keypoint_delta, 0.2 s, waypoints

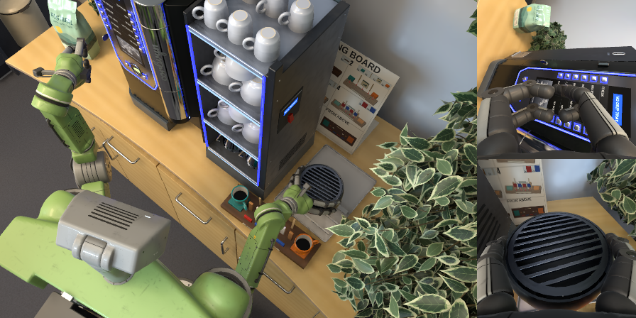R 237 1336 568, 66 47 58, 66 0 -75, 126, tips 17 -79 143, 18 81 141, -18 86 138, -18 -83 140. L -457 973 832, 0 41 91, 9 -91 41, 0, tips 0 0 147, 18 -11 108, -18 -11 108, -18 11 108. Base. Camera 1493, -1 89 45, 100 2 0

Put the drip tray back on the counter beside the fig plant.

R506500508501500500501500501t500523506i501458509m501460511r501550510 L500500500t500501501i500499501m500500500r500500500 B500500500
